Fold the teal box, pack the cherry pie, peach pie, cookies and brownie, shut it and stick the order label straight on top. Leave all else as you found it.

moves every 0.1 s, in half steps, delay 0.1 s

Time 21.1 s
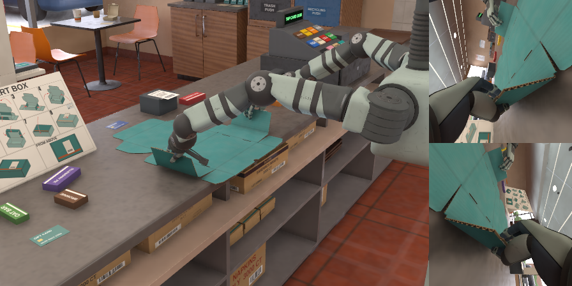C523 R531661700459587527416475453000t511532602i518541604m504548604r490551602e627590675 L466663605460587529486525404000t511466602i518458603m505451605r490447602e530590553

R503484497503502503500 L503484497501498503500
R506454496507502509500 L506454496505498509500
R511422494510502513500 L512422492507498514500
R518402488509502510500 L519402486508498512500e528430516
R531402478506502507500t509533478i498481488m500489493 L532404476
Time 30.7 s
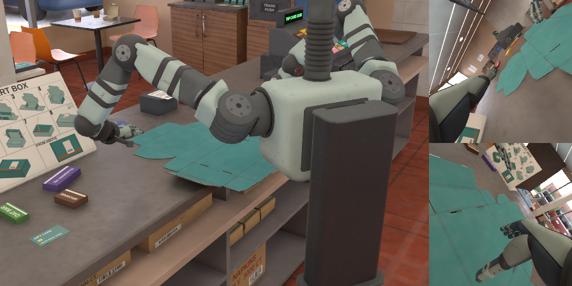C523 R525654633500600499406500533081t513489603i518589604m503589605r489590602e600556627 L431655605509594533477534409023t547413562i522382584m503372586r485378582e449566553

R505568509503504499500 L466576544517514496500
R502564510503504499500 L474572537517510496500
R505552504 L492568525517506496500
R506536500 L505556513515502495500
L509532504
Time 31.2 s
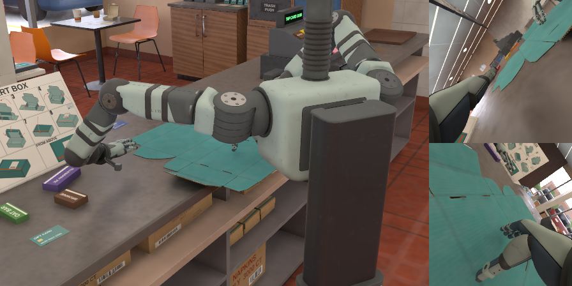C523 R525669636501600500406501535081t513489603i518589604m503589605r489590602e595566632 L425673615517589543469547417023t547413562i522382584m503371585r485378582e439595550

R503504497
hold
hold
L503498499
hold
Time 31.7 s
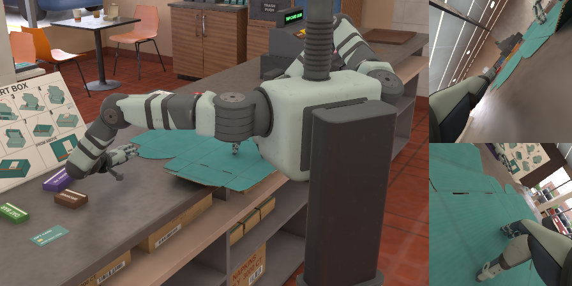C523 R526671636500600500406500535081t513489603i518589604m503589605r489590602e594568633 L425677616518587547470550419023t547413562i522382584m503371586r485378582e439602549

R504498500 L504496500
L506496500
hold
hold
hold
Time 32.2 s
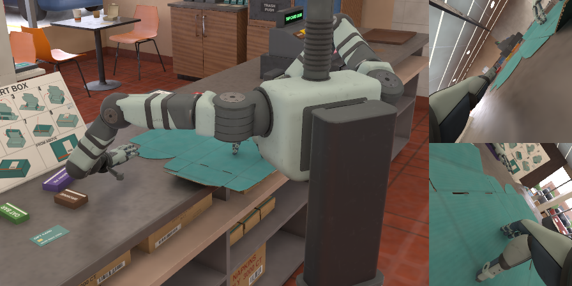C523 R526671636500600500406500535081t513489603i518589604m503589605r489590602e594568633 L426677616518587547470550419023t547413562i522382584m503371586r485378582e439602549

R503500499
R503502499
R503504499
R503506499
R505506498504500506500
R508506497509500515500m501501500
R509504495515500521500
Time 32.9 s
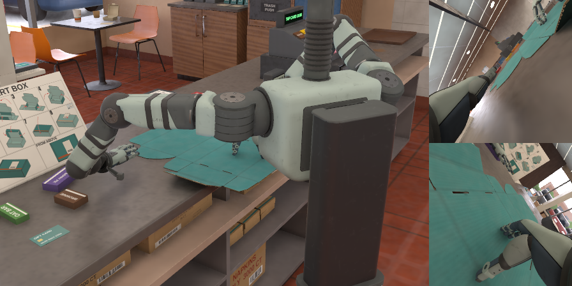C523 R526672636498600501406498535081t513489603i518589604m503589605r489590602e595569634 L426677616518587547470550419023t547413562i522382584m503371585r485378582e439602549

R511504494518500525500
R511506494520500526500
R511506494520500526500
R510506496517500522500t501501500
R510508498515502521500m499500500
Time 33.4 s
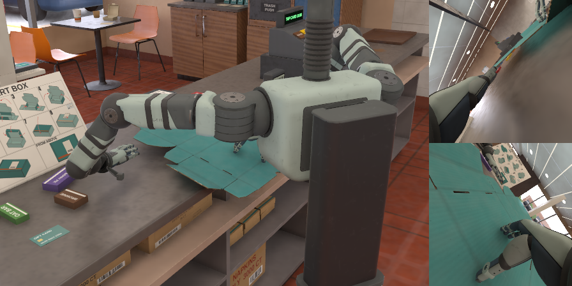C523 R526672635477596516409473532081t512489603i518589604m504590605r489590602e603579638 L426677616518587547470550419023t547413562i522382584m503371586r485378582e439602549

R508506497513502516500t501500500
Rm499499501
hold
hold
Rm500499500 L524498530502502501500
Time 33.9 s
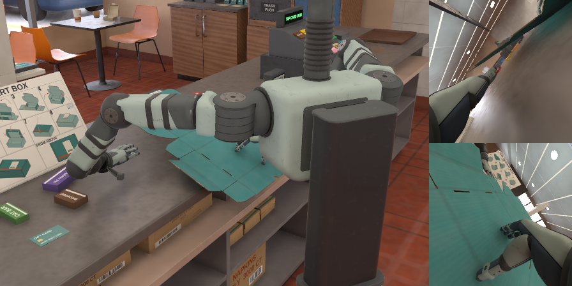C523 R527673635467592524413461530081t512490603i518589604m503590605r489590602e608588640 L426677616518587547470550419023t547413562i522382584m503371585r485378582e439602549

L546496561504504500500
R504506502 L558496579504506500500
L557498576503506499500
Rt502499500 L555498575503506499500
R503504499 L553498575504504500500
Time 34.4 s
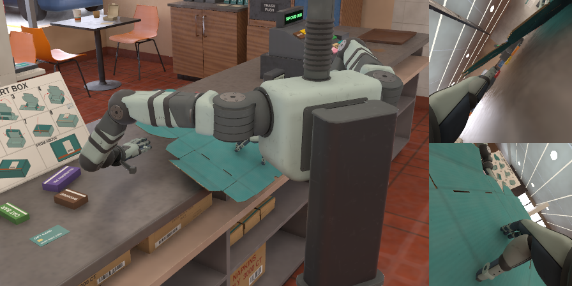C523 R527673635467591524413461530081t513490603i518589604m504590605r489590602e608588640 L436677630520585548467552421023t547413562i522382584m503371586r485378582e443602558

Rt501499499 L556498574504504500500
L551496569503504499500
L534496543503504499500
Rt501500500 L515496515
Rt501501500 L503498499
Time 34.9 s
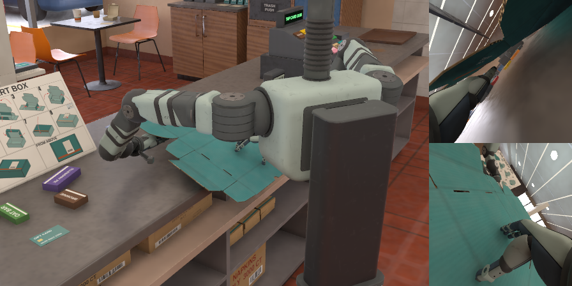C523 R527673635467592524413461530081t513489603i518589604m504590605r489590602e608588640 L448677648523584549464555424023t547413562i522382584m503371585r485378582e449605568

Rt501502501
Rt501503501m500499500
Rt501504501
R500504500495500496500t501505501m500498500
R497506501488498486500t501505502
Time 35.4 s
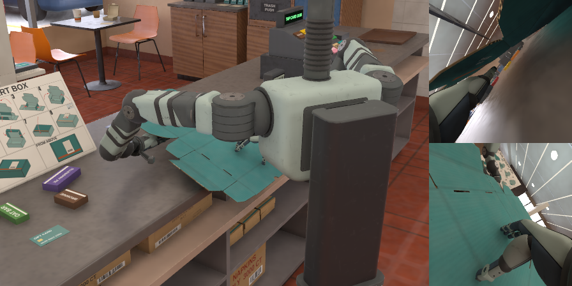C523 R527673635467592524413461530081t513490603i518589604m503590605r489590602e608588640 L448677648523584550464555424023t547413562i522382584m503371586r485378582e449605568

R495506502483498478500t502505501m500497501
R494508504481500473500t502506501
R494508504480500470500t502505501
R497510503478500469500
R497512503479500472500t501501500m501497502
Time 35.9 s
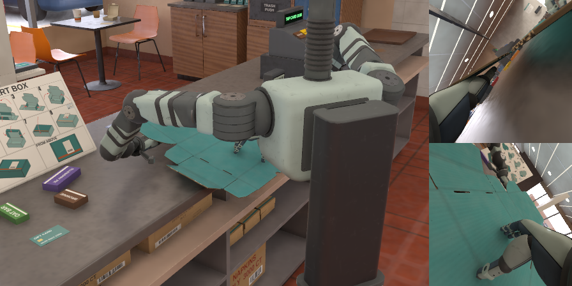C523 R527672635484598511408482534081t513492603i518589604m502590604r489590602e600574636 L448677648523584550464555424023t547413562i522382584m503371586r485378582e449606568

R499514502481500473500m502498502 Lt501500500
R502514501485500479500
Rt500501500
Rt499499500m501500502 Lt498499499
R507514494t499497500m501501502 Lt497499499
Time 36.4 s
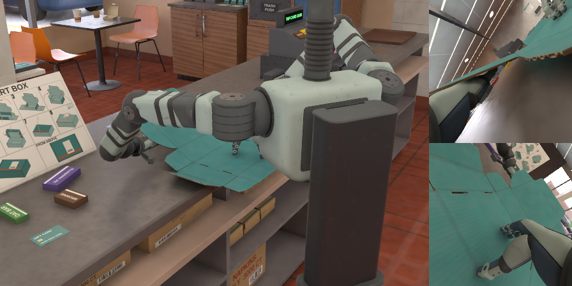C523 R526672636500600500406500535081t514493603i518589604m503587605r489590602e594569633 L448677648523584550464555424024t548413563i522382584m503371586r485378582e449606568

Rt499497500m501502502 Lt497498499
R506514496t499498500 Lt499499499
Rm501502502 Lt498499499
Rm501503501 Lt498499499
Lt502500499
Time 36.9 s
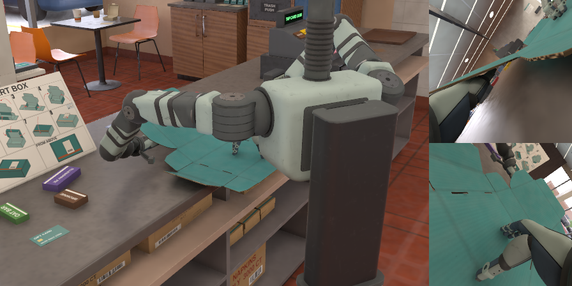C523 R526672636500600500406500535081t513490603i518589604m503588606r489590602e594569633 L448677648523584550464555425023t545412563i522382584m503372586r485378582e449606568

L510482491495500502500t501500499i500498497e497464501
R506514496m501504501e493508501 L526456479486500507500t502501499e498402499
Re489506500 L541436465480502511500t503501499e509366499
R506512496m501505500 L551432456477506512500
R506512496m501506500 L557442452476508511500t505501499
